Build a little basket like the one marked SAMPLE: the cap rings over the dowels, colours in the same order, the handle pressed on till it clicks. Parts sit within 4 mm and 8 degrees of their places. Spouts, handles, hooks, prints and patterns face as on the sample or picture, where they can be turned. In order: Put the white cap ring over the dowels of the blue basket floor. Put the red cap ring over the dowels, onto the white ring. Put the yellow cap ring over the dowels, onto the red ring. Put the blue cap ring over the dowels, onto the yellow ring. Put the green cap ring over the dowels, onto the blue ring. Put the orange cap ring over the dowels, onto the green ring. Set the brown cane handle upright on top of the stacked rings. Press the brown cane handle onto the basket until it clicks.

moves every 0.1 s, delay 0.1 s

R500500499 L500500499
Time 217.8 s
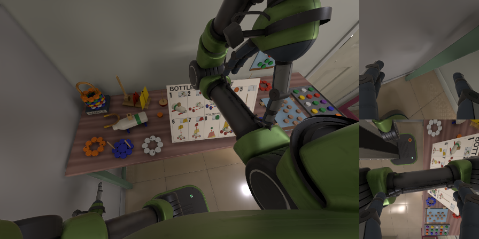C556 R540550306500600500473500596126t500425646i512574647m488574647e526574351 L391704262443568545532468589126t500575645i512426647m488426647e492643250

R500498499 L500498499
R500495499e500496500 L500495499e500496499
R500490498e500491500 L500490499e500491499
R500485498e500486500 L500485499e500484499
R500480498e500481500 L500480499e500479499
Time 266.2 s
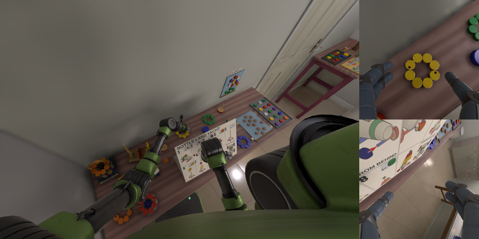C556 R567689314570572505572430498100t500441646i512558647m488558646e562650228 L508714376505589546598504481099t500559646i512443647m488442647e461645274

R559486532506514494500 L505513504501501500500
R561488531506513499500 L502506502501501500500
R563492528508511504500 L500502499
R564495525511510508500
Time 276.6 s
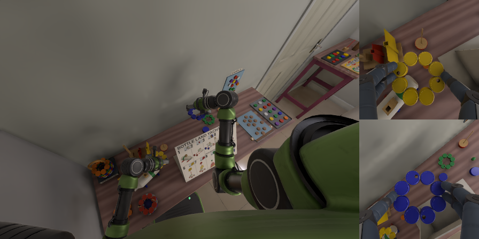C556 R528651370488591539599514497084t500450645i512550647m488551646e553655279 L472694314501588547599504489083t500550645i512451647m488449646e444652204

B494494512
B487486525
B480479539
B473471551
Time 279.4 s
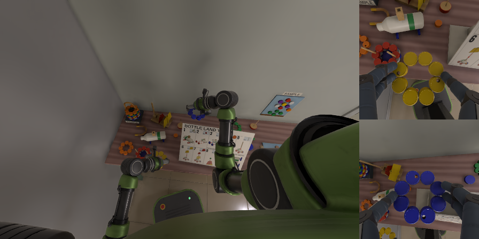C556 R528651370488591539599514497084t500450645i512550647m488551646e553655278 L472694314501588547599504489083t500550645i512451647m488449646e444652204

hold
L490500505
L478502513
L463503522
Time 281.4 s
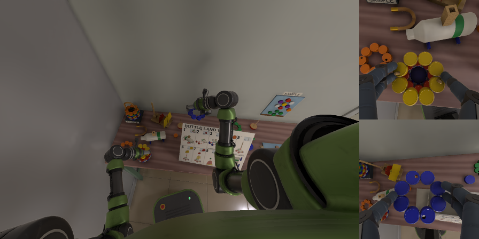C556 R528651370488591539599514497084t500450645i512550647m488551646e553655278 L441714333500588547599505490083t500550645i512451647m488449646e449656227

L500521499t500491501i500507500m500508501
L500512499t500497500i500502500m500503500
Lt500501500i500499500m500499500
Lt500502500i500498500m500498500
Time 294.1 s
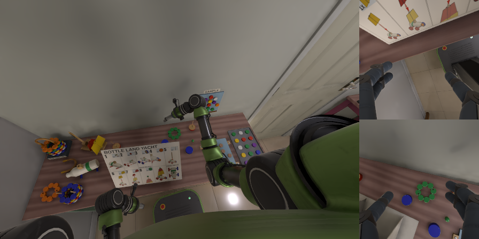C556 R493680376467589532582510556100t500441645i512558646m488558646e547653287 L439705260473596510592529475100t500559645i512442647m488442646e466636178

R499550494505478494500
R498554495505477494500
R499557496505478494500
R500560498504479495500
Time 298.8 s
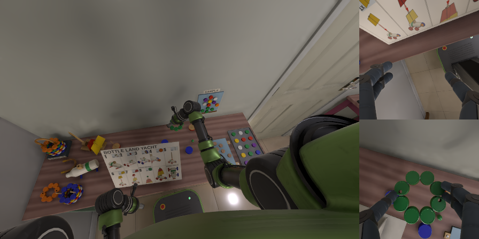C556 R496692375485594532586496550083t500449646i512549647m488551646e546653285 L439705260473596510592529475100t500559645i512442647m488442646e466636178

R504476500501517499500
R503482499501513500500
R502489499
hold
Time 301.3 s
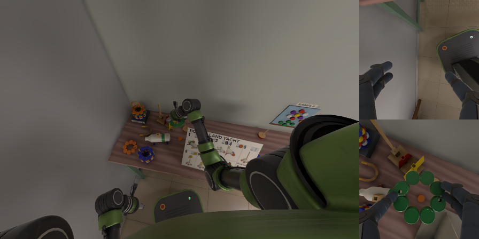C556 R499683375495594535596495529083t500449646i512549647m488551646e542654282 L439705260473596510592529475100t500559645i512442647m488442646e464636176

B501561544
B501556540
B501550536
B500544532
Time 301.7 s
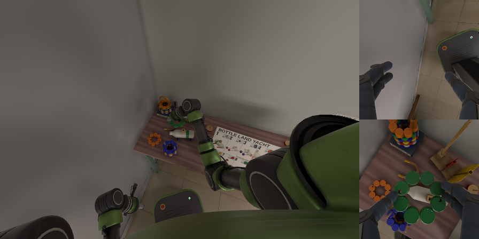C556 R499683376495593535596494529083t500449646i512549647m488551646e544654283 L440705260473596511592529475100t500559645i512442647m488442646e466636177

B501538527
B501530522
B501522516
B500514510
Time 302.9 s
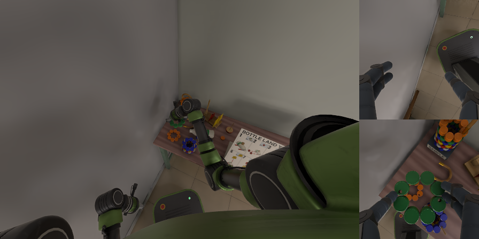C556 R498683376494593535596495529083t500449646i512549647m488551646e546654283 L439705260473596510592529475100t500559645i512442647m488442646e466636178

R524515489502516500500
R531520486502520500500
R535523484504523499500
R536524483505524499500
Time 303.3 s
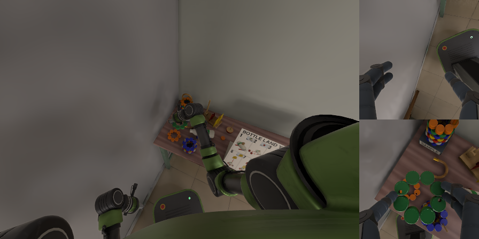C556 R506688373500593537599495512083t500450646i512549647m488551646e550656273 L439705260473596510592529475100t500559645i512442647m488442646e466636178

R536524483505524499500
R534523484506523500500
R529519487505519500500
R522514490504515500500
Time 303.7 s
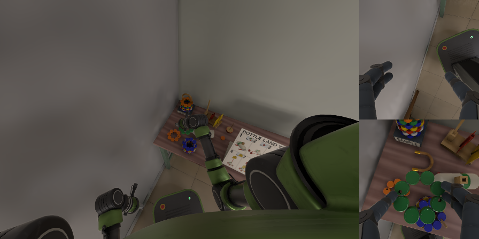C556 R517695368511591541599494486083t500450646i512549647m488551646e554656260 L439705260473596510592529475100t500559645i512442647m488442646e466636178

R513508494503509500500
hold
hold
hold
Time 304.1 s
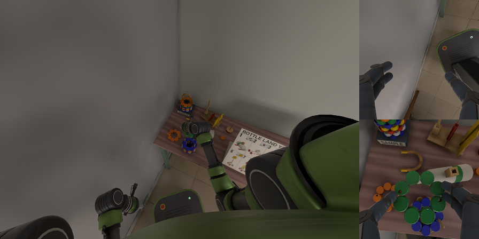C556 R522698366515590542597495475083t500450646i512549647m488551646e555656256 L439705260473596511592529475100t500559645i512442647m488442646e466636178

hold
hold
hold
R501500500
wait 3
R500499492
R499498483
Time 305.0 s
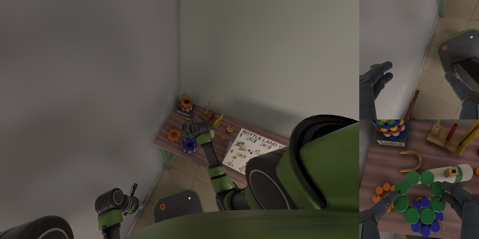C556 R522698366515589542597495475083t500450646i512549647m488551646e555656256 L439705260473596510592529475100t500559645i512442647m488442646e466636178

R498498470
R498498463
R498499463
R499501467
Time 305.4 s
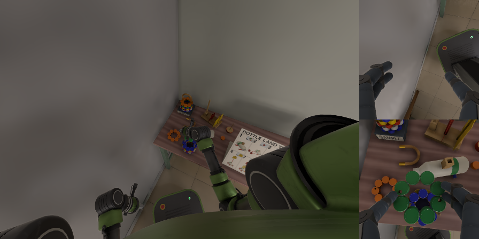C556 R521698356515589542597495475083t500450646i512549647m488551646e559655247 L439705260473596510592529475100t500559645i512442647m488442646e466636178

R499505476
R499509483
R500513491
R500516496
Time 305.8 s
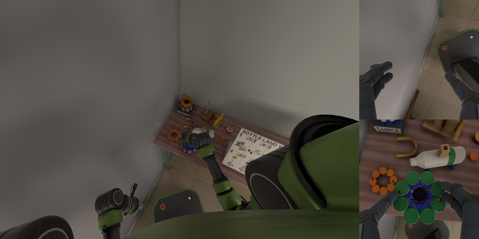C556 R521700349515589542597495475083t500449646i512549647m488551646e562654242 L439705261473596511592529475100t500559645i512442647m488442646e466636178

R500517499
R500518499
R500522500
R500526499
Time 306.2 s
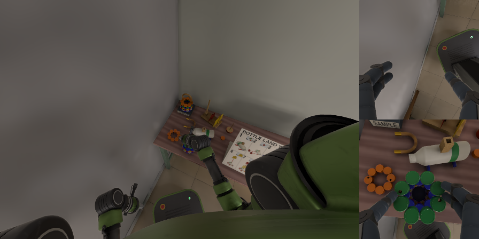C556 R521706349516589542597495475083t500449646i512549647m488551646e562653241 L439705260473596511592529475100t500559645i512442647m488442646e466636178

R500525500
R500521500t500508500i500494500m500493501
R500513500t500503500i500498500m500498500
Rt500499500i500501500m500501500
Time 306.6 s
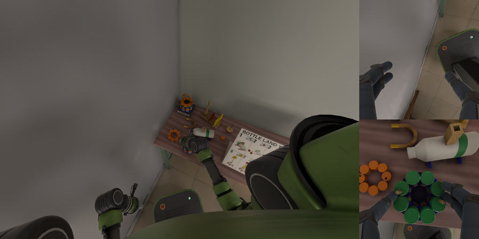C556 R521713349516589542597495475084t500449645i512550647m488551646e562654242 L439705260473596511592529475100t500559645i512442647m488442646e466636178

Rt500498500i500502500m500502500
Rt500497500i500504500m500503500
Rt500496500i500505500m500504500
Rt500496500i500503500
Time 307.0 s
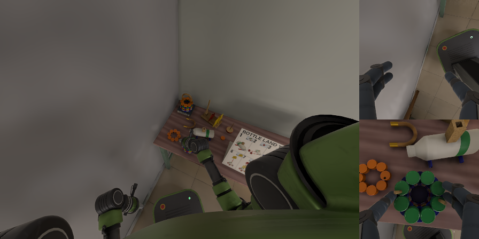C556 R521714349515589542597495475091t500446645i512553647m488555646e562654242 L439705260473596511592529475100t500559645i512442647m488442646e466636178

Ri500502500
hold
Rm500499500
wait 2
R500489500t500497500i500503499m500502500
R499477500
R496461504500498500500
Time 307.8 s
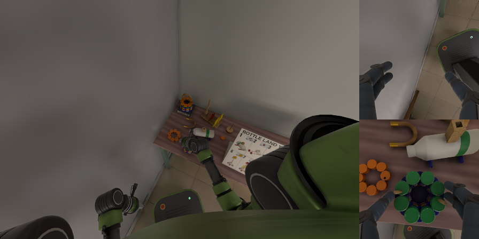C556 R521712349515589542597495475097t500442646i512556647m488556646e562653242 L439705260473596511592529475100t500559645i512442647m488442646e466636178

R491454509499495499500
R480459521499489499500i500501500m500501500
R470472531498483498500
R462490538498479498500
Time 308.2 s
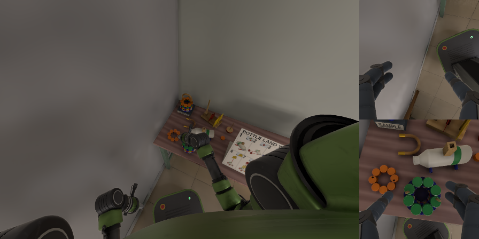C556 R517699353513590543598494482100t500441646i512558646m488558646e559655249 L439705261473596511592529475100t500559645i512442647m488442646e466636179

R458504540498477498500
R457518538499477500500
R458529534499478501500
R463539526500481502500
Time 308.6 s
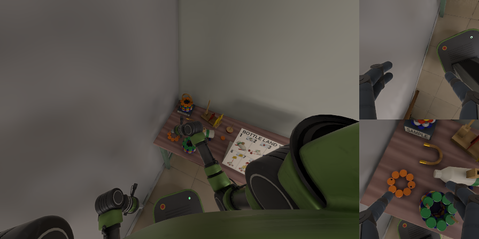C556 R504701365504590543599492507100t500441646i512558646m488558646e552656265 L439705260473596510592529475100t500559645i512442647m488442646e466636178

R469544518500485503500
R477541509501490503500
R485533504501493503500
R492520501
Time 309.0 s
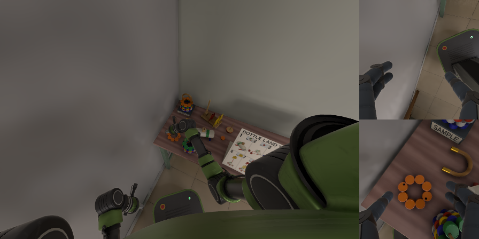C556 R494714371495590543597494523100t500441646i512558646m488558646e549655273 L439705260473596510592529475100t500559645i512442647m488442646e466636178

R497510500
hold
hold
hold
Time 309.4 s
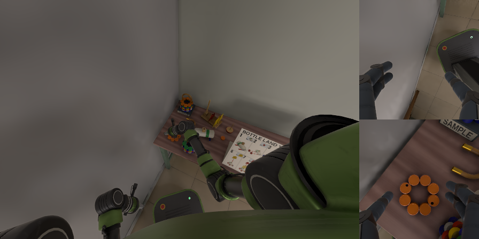C556 R492718372493590543597496525100t500441646i512558646m488558646e548655274 L439705260473596510592529475100t500559645i512442647m488442646e466636178

R500509499
R500518499
R500524499
R501522499
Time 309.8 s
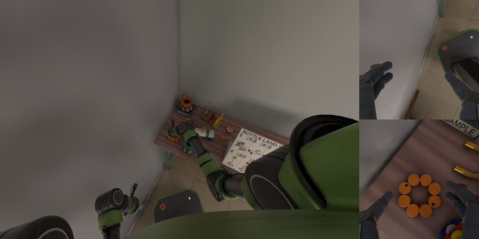C556 R492723372493590543597496525100t500441646i512558646m488558646e548655275 L439705260473596510592529475100t500559645i512442647m488442646e466636178

R501518499
R501513499
R500508500
hold
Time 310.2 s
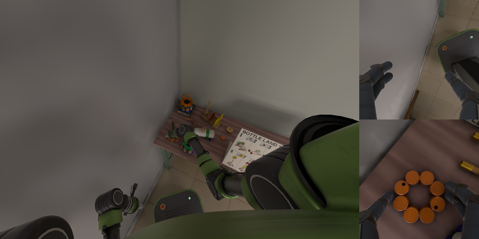C556 R492728371493590543597496525100t500441646i512558646m488558646e548655275 L439705260473596510592529475100t500559645i512442647m488442646e466636178

hold
Rt500504500i500495500m500495500
Rt500512500i500487500m500487500
Rt500512500i500487500
Rt500501500i500499500m500498500
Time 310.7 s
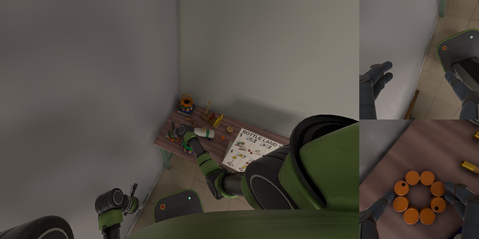C556 R492728372493590543597496525087t500447645i512550646m488552646e548655276 L439705260473596511592529475100t500559645i512442647m488442646e466636178

Rt500504501i500497501m500496501
Rt500508501i500494501m500493501
Rt500511500i500492500m500491500
Rm500491500
Rt500510500i500491500m500490501
Rm500490500
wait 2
R501489499
R502476499499501500500
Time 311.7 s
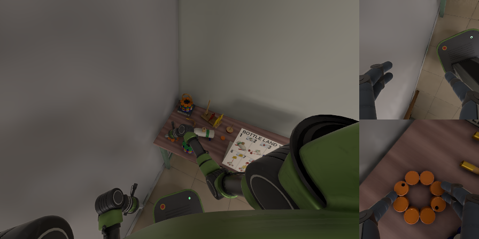C556 R492728372493590543597496525083t500449646i512549647m488551646e548655276 L439705260473596511592529475100t500559645i512442647m488442646e466636178

R505458500499502500500
R510446500498503500500
R519439497498504499500
R529440494498506499500
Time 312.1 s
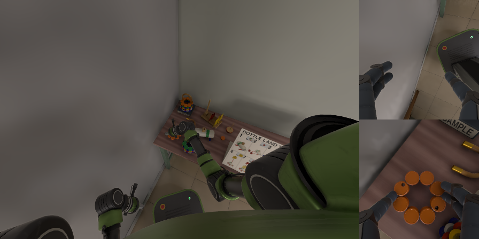C556 R494715372494590542597496523083t500449646i512549647m488550646e549656273 L439705260473596510592529475100t500559645i512442647m488442646e466636178

R540451487499507499500
R546465482501508500500
R544481480502507500500
R535491483502505501500
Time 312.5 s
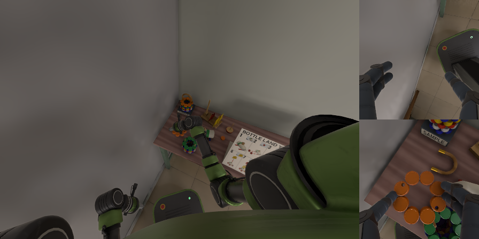C556 R506700368497591542599496516083t500449646i512549647m488550646e553656264 L439705260473596510592529475100t500559645i512442647m488442646e466636178

R522497489
R510500494501501500500
hold
hold
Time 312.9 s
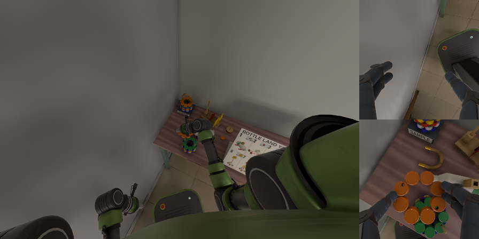C556 R513699365498590544599496513083t500449646i512549647m488550646e554656260 L439705261473596511592529475100t500559645i512442647m488442646e466636178

R500500500
hold
R504499493
R509498482
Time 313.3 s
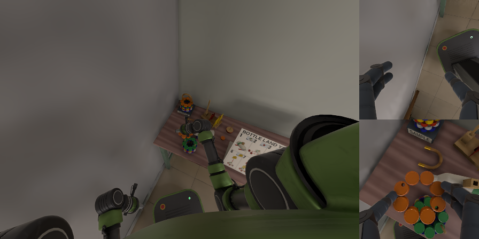C556 R514699364498590544599496513083t500449646i512549647m488550646e554656259 L439705260473596510592529475100t500559645i512442647m488442646e466636178

R514497470501500500500
R518497462
R518500462501500499500
R514506469
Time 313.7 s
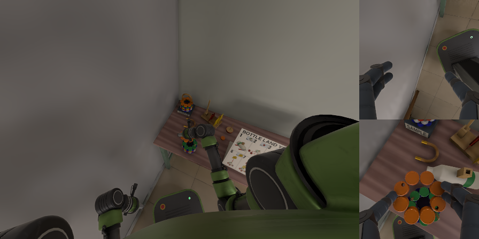C556 R519698354498589545599496513083t500449646i512549647m488550646e557655248 L439705260473596510592529475100t500559645i512442647m488442646e466636178

R509511480
R505514490
R502515497
R501515499
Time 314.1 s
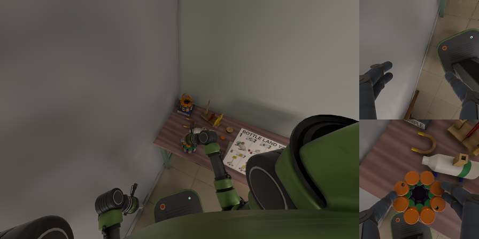C556 R521702349499589545599495513083t500449646i512549647m488550646e558654243 L439705261473596511592529475100t500559645i512442647m488442646e466636178

R500517500
R500519500
R500519500
R500517499
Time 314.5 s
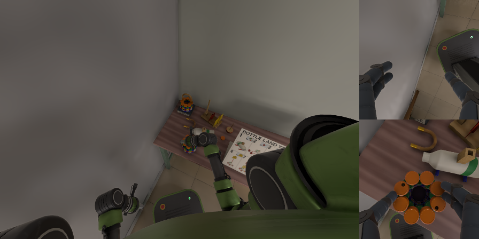C556 R521708349499590545599495513083t500449646i512549647m488550646e558654243 L439705260473596511592529475100t500559645i512442647m488442646e466636178

R500513500t500505500i500495500m500495500
Rt500501500i500501500m500500501
Rt500499500i500502500m500502500
Rt500497500i500503500m500503500
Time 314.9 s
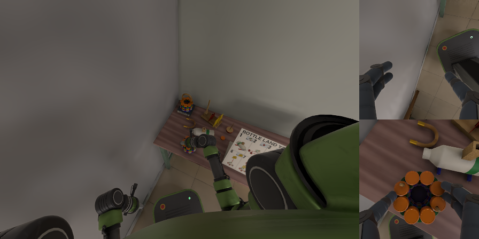C556 R521711349499589545599495513085t500449645i512550647m488552647e558654243 L439705260473596511592529475100t500559645i512442647m488442646e466636178

Rt500496500i500504500m500503500
Rt500496500i500504500m500503500
Ri500503500
Ri500502500
Rt500499500
hold
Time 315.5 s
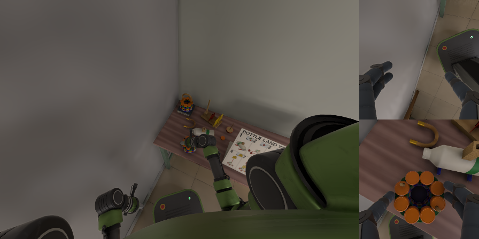C556 R521711349499589545599495513094t500444646i512555647m488555647e558654243 L439705260473596511592529475100t500559645i512442647m488442646e466636178

hold
R500489499t500497500i500503500m500503500
R500478501t500504500i500497500m500496500
R500464509498502501500t500512500i500489500m500488500
R501459520496503501500
R502464537492506502500t500511500i500489500m500488500
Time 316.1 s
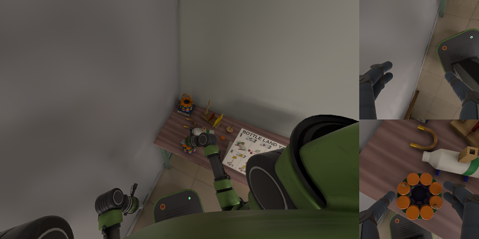C556 R521704350499590544599496512081t500450646i512549647m488549647e557655245 L439705261473596511592529475100t500559645i512442647m488442646e466636178

R503475551488509502500t500512500i500489500m500488500
R505489562485512503500t500512500i500489500m500488500
R507499566484513502500t500512500i500488500m500488500
R509508565484514502500t500512500i500488500m500488500
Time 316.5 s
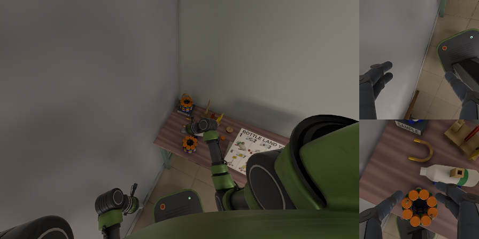C556 R522697366500595532600499503054t500464646i512536647m488535647e553656268 L439705260473596511592529475100t500559645i512442647m488442646e466636178

R512515562484515502500t500504500i500496500m500497500
R516523555485516503500t500505499i500496499m500496499
R521531548486516503500t500504500i500495500m500496500
R523538537487515502500t500503499i500497499m500498499
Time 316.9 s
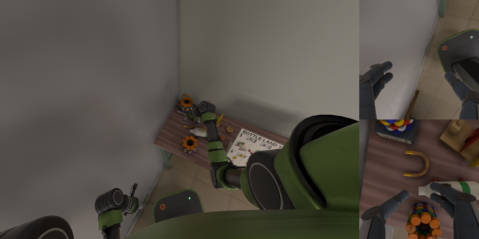C556 R526702385501599514599501486038t500473645i512528647m488527646e551652291 L439705260473596510592529475100t500559645i512442647m488442646e466636178

R523542528489514502500t500506499i500495499m500496500
R519539517492511501500t500501500i500499500m500499500
R514531510495508501500t500503500i500497500m500497500
R508519504t500499501i500499501m500499501
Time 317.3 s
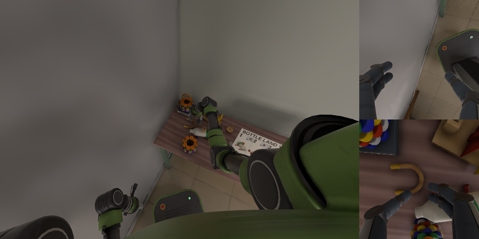C556 R533715394500600501596500471030t500477645i512524646m488524646e552647303 L439705260473596510592529475100t500559645i512442647m488442646e466636178

Ri500499500
hold
Rt500499500
hold
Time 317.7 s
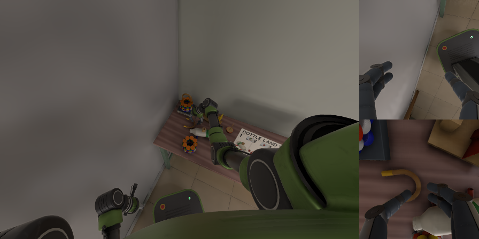C556 R534719395500600500595500469029t500476646i512523646m488523647e553646305 L439705260473596510592529475100t500559645i512442647m488442646e466636178

hold
R499509498t500502499i500499500m500498499
R499517498500499500500t500505498i500497499m500495498
R499523498t500501500i500499500m500498500
R499522498t500503500i500498500m500497500
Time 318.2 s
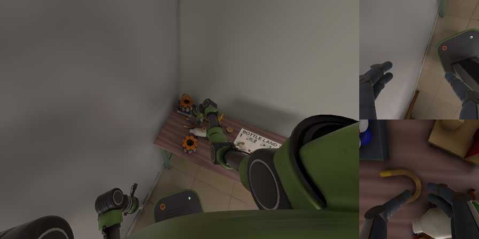C556 R534722395500600500595500469025t500479644i512521646m488520646e552645306 L439705260473596510592529475100t500559645i512442647m488442646e466636178

R499518499t500506499i500495499m500495499
R500513499t500500501i500499500m500499500
R500507499t500502500i500497500m500497500
Rt500497501i500501501m500502501
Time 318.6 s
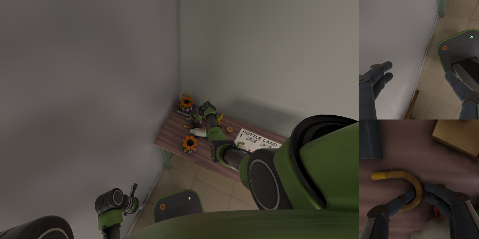C556 R534728395500600500595500470019t500482644i512519646m488517646e552645307 L439705260473596510592529475100t500559645i512442647m488442646e466636178

hold
Rt500503501i500497501m500497501
Ri500496500m500496500
Rt500505500i500495500m500495500
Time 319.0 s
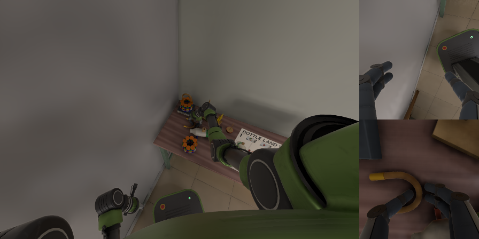C556 R534728395500600500595500470018t500482646i512518647m488517647e552644308 L439705260473596510592529475100t500559645i512442647m488442646e466636178

Rt500506500i500494500m500494500
Rt500506500i500495500m500495500
Rt500505500i500495500m500495500
Rt500502499i500499499m500498499
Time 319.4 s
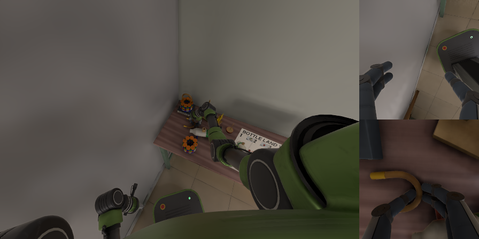C556 R534728395500600500595500470009t500486646i512512647m488512647e553644308 L439705260473596510592529475100t500559645i512442647m488442646e466636178

Rt500506497i500496498m500496498
Rt500509496i500494497m500494497
Rt500511496i500492497m500492497
Rt500510496
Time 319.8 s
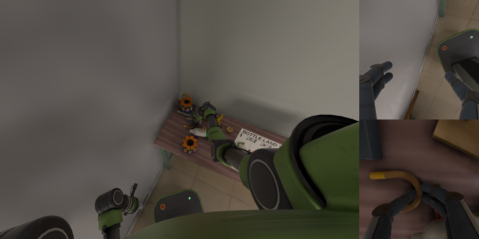C556 R534728395500600500595500470006t500488645i512511646m488511647e552644308 L439705260473596510592529475100t500559645i512442647m488442646e466636178

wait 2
R500489498501500499500
R499477498502499499500
R497461498506495497500
R494451495509491495500
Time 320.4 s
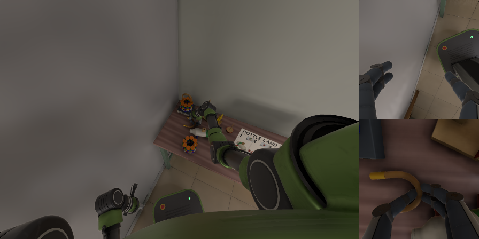C556 R533723395501600502596500471006t500488645i512511646m488511647e552646304 L439705260473596510592529475100t500559645i512442647m488442646e466636178

R491450490512487492500
R490454486514485491500
R490460483514484489500
R491464482514484489500
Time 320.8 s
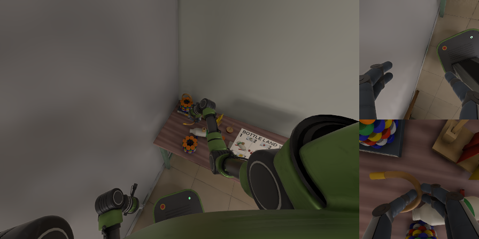C556 R531708392509598518599494486006t500488645i512511646m488511647e551651293 L439705260473596510592529475100t500559645i512442647m488442646e466636178

R491468481513484488500
R491470480513484487500
R491472479512484486500
R491473478512485485500
